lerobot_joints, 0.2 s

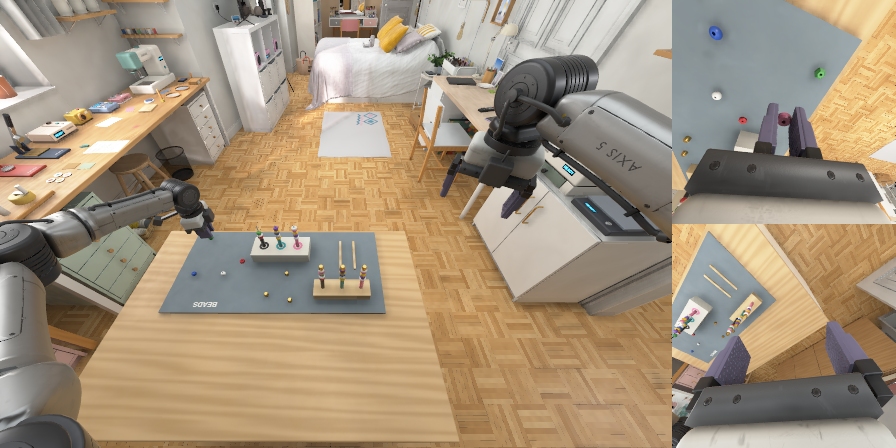R joints 111 5 -97 54 -70 98 -131, 624 -13 431, 0 0 -100, 0 -100 0, 94. L joints 69 84 -88 76 92 -70 -57, 407 678 109, 0 0 -100, 75 66 0, 17. Torso joints 377. Base. Camera 227 41 704, 56 35 -75, 53 -85 0
{"right_j1.pos": 111.3, "right_j2.pos": 5.1, "right_j3.pos": -97.5, "right_j4.pos": 54.1, "right_j5.pos": -69.6, "right_j6.pos": 98.0, "right_j7.pos": -130.9, "right_grip.pos": 100, "left_j1.pos": 68.5, "left_j2.pos": 83.8, "left_j3.pos": -88.2, "left_j4.pos": 76.2, "left_j5.pos": 92.3, "left_j6.pos": -70.4, "left_j7.pos": -56.9, "left_grip.pos": 18, "t1.pos": 376.8, "forward.pos": 0.0, "left.pos": 0.0, "turn_left.pos": 0.0}

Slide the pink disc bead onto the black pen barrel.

{"right_j1.pos": 111.3, "right_j2.pos": 5.0, "right_j3.pos": -97.5, "right_j4.pos": 54.1, "right_j5.pos": -69.6, "right_j6.pos": 98.0, "right_j7.pos": -130.9, "right_grip.pos": 100, "left_j1.pos": 70.7, "left_j2.pos": 83.0, "left_j3.pos": -85.8, "left_j4.pos": 81.9, "left_j5.pos": 90.1, "left_j6.pos": -74.7, "left_j7.pos": -46.7, "left_grip.pos": 13, "t1.pos": 376.8, "forward.pos": 0.1, "left.pos": -0.1, "turn_left.pos": 0.0}
